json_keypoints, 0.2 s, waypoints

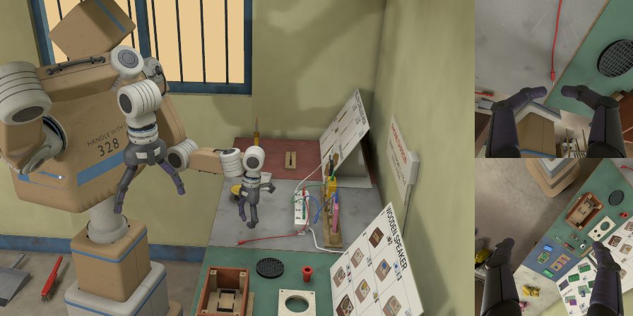R 342 -261 1251, 0 0 -100, 64 77 0, 126, tips 0 -74 146, 0 74 147. L 398 204 877, -6 -13 -99, 69 -72 5, 20, tips 0 19 130, 0 -18 131. Base. Camera 858 -1057 1854, -32 82 -48, 93 36 -1
{"right": {"points": [342.0, -261.1, 1370.9, 295.2, -317.1, 1250.8, 389.0, -205.1, 1251.0], "thumb": [0.0, -74.4, 146.1], "index": [0.0, 73.7, 146.7]}, "left": {"points": [405.3, 219.7, 995.8, 411.8, 189.8, 878.0, 384.0, 218.6, 876.0], "thumb": [0.0, 18.8, 130.3], "index": [0.0, -17.9, 130.8]}, "base": [0.0, 0.0, 0.000]}

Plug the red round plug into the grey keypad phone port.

{"right": {"points": [342.1, -261.2, 1370.9, 295.2, -317.2, 1250.9, 389.0, -205.2, 1250.9], "index": [0.0, 73.6, 146.8]}, "left": {"points": [408.6, 212.4, 970.4, 403.9, 179.8, 853.3, 376.2, 208.8, 853.2], "index": [0.0, -18.5, 131.2]}, "base": [0.1, 0.0, 0.000]}
